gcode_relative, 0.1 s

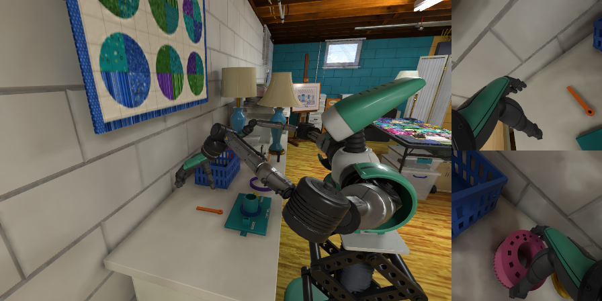R 623 -510 69, -1 0 -100, 100 0 -1, 96, tips 15 -22 117, 22 117 118, 4 116 119, -12 112 118, -29 108 100. L 590 215 193, 0 0 -100, -100 -1 0, 96, tips 15 11 123, 21 -105 124, 4 -105 125, -13 -106 122, -28 -103 103. Base. Camera 303 800 548, 28 -90 -34, -96 -29 -1

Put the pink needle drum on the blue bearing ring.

T1 G91 G1 X-0.2 Y0.0 Z0.7
T1 M100 (thumb) -0.1 1.2 0.5
T1 M100 (ring) 0.1 -1.6 0.3
